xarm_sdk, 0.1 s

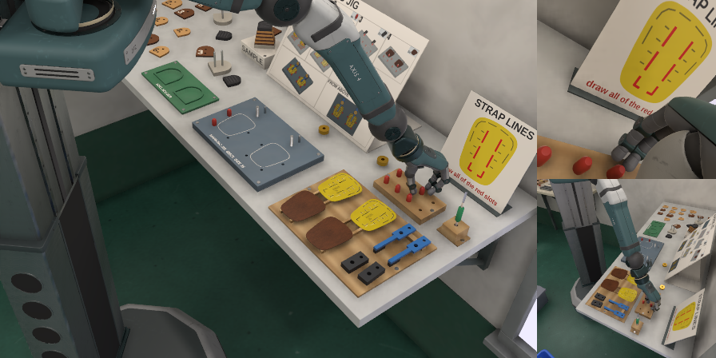R 698 179 855, 0 0 -100, 97 25 0, 21, tips 15 29 124, 24 65 125, 7 65 125. Base. Camera 444 -887 1823, -6 74 -67, 100 10 2
arm.set_servo_cartesian([697.9, 178.7, 854.9, 179.8, -0.1, 104.2])
arm.set_gripper_position(190)
arm.move_thumb(14.7, 28.7, 124.3)
arm.move_index(23.6, 65.0, 125.4)
arm.move_middle(6.6, 65.3, 125.0)
base.move(0.0, 0.0, 0.0)

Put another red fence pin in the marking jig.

arm.set_servo_cartesian([697.9, 179.9, 854.8, 179.8, -0.1, 104.2])
arm.set_gripper_position(110)
arm.move_thumb(14.7, 33.7, 124.3)
arm.move_index(23.6, 60.0, 125.4)
arm.move_middle(6.6, 60.3, 125.0)
